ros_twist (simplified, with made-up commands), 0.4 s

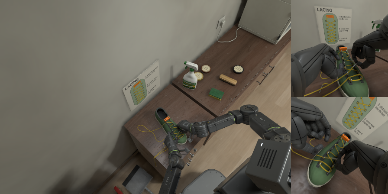R 482 -17 95, 8 13 -99, 99 10 9, 0, tips 14 32 91, 16 44 92, 5 37 57, -8 34 51, -18 33 46. L 478 41 113, 33 -65 -68, -94 -15 -32, 5, tips 15 -26 91, 15 -52 91, 6 -37 62, -8 -34 56, -18 -33 50. Base. Camera 193 322 1295, 46 -22 -86, -59 -80 -10

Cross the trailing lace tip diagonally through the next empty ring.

right_twist: {linear: {x: -0.001, y: -0.010, z: 0.014}, angular: {x: 0.52, y: 0.07, z: -0.20}}
right_gripper: {position: 0.001}
right_thumb: {thumb_x: 0.000, thumb_y: 0.000, thumb_z: 0.000}
right_index: {index_x: 0.000, index_y: 0.000, index_z: 0.000}
right_middle: {middle_x: 0.000, middle_y: 0.000, middle_z: 0.000}
right_ring: {ring_x: 0.000, ring_y: 0.000, ring_z: 0.000}
right_little: {little_x: 0.000, little_y: 0.000, little_z: 0.000}
left_twist: {linear: {x: 0.013, y: -0.011, z: 0.009}, angular: {x: 0.29, y: -0.21, z: -0.01}}
left_gripper: {position: 0.005}
left_thumb: {thumb_x: 0.000, thumb_y: 0.000, thumb_z: 0.000}
left_index: {index_x: 0.000, index_y: 0.000, index_z: 0.000}
left_middle: {middle_x: 0.000, middle_y: 0.000, middle_z: 0.000}
left_ring: {ring_x: 0.000, ring_y: 0.000, ring_z: 0.000}
left_little: {little_x: 0.000, little_y: 0.000, little_z: 0.000}
cmd_vel: {linear: {x: 0.000, y: 0.000}, angular: {z: 0.000}}
